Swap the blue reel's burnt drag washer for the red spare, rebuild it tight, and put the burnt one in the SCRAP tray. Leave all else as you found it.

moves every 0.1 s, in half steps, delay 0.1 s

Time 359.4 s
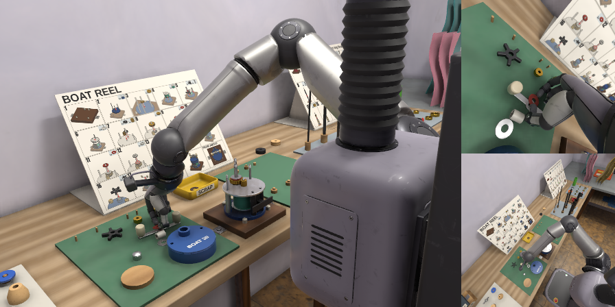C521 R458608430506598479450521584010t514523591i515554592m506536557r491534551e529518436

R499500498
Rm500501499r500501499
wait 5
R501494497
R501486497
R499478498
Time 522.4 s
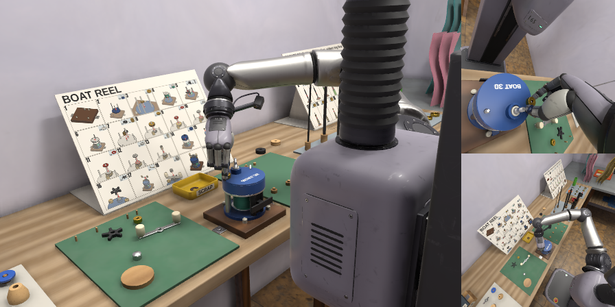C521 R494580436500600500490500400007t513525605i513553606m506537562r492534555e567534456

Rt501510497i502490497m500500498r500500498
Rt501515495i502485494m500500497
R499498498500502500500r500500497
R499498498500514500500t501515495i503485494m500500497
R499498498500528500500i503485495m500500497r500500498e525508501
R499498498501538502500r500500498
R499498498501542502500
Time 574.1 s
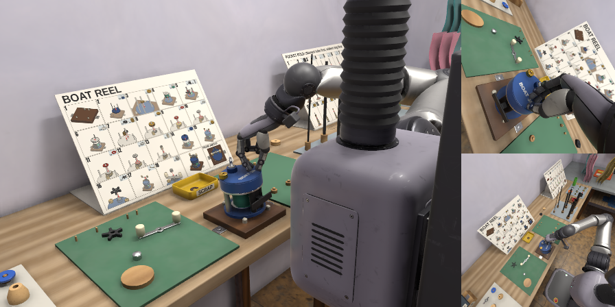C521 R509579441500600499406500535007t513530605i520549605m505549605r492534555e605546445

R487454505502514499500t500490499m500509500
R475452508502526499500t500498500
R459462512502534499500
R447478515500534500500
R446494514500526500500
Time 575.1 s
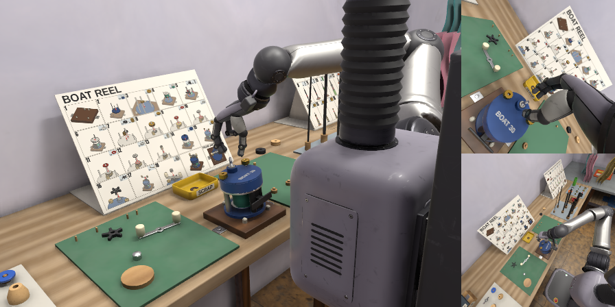C521 R498571445501600500418500558034t513516605i520562605m505562606r492534555e591527446

hold
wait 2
R496502497500496496500
R494506496501490488500
R491510496501486484500
R492510497500490487500
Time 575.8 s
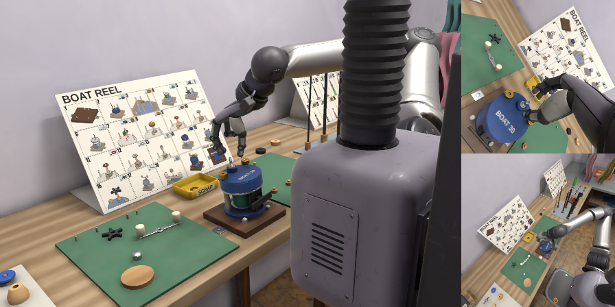C521 R497572444504600501416503555034t513516605i520562605m505562606r492534555e590526446

R497512499
R500512500
R502514499
R499514498
R499514498
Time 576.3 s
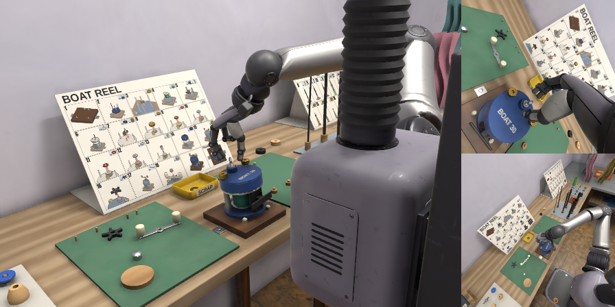C521 R497574444509600500415507552034t513516605i520562605m505562606r492534555e587525447

R499514498
R501514497
R502512499
R502512499
R500512500
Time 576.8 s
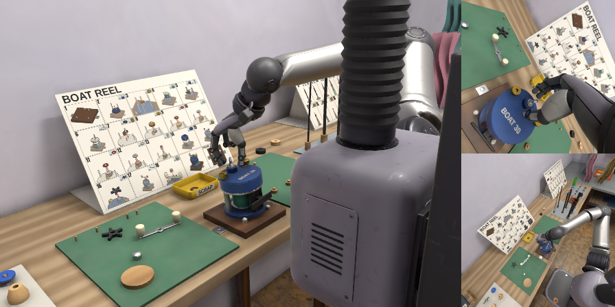C521 R497578444509600500415507552034t513516605i520562605m505562606r492534555e587525447

R499514498
R499512498
hold
hold
R499500498
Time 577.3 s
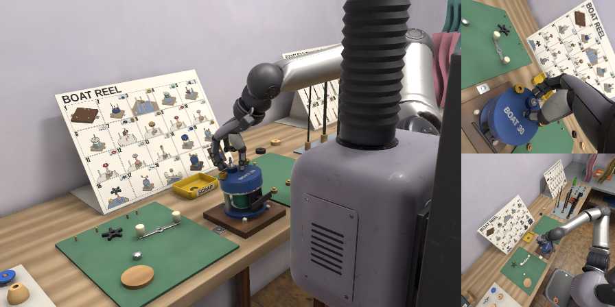C521 R497580444509600500415507552034t513516605i520562605m505562606r492534555e587526448

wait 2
Rt500508500i500493500m500493500
Rt500506500i500495500m500495500
Rt500508499i500497500m500497499r500500499
Rt500505500i500496500m500495500r500499500
Rt500504500i500495500m500495500r500499500
Rt500499500i500495500r500500501
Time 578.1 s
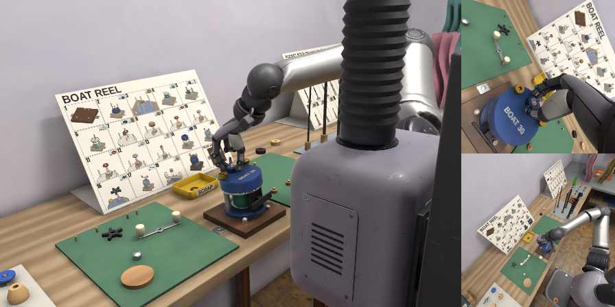C521 R497580444509600500415507552022t513523604i520557605m505557605r492534555e587526448

Rt500502499i500499499m500499499
Rt500508498i499498499m500497498r500501499
Rt501515496i499496499m500495498r500500497
Rt501516496i499495499m500494498
Ri499494499
Ri499494498m500493498r500500498
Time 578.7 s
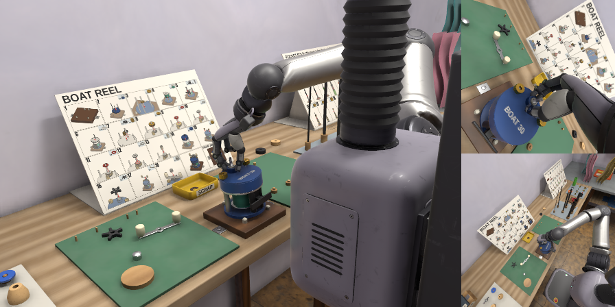C521 R498580444509600500415507552016t513525604i520553605m505554605r492534553e587526448

Rr500500498
Rr500500498
hold
Rm499494497r500500498
hold
hold
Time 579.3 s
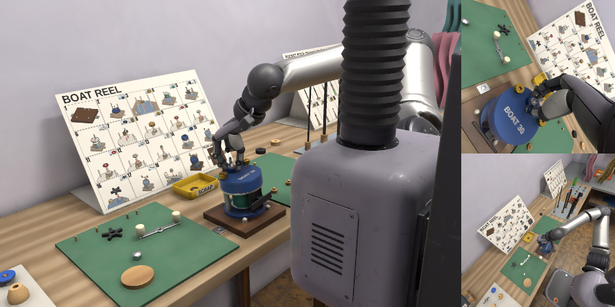C521 R497580444509600500415507552016t513525605i520553605m505553605r492534551e587526448

R498498501498500501500r500501498
R498498505496500500500
R497498508494500501500
R497498508493500499500
R497496508493500499500t501515495m500495498r500501499
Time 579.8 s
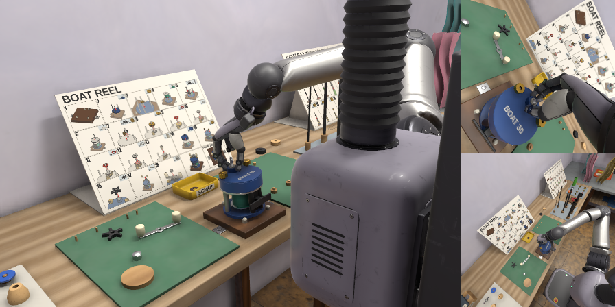C521 R498580445509600498415508552016t513524605i520553605m505553605r492535548e588527448

R497496508494500501500
R497498508494500501500
R497498508494502501500
R496498504496504500500
R496498502497506499500
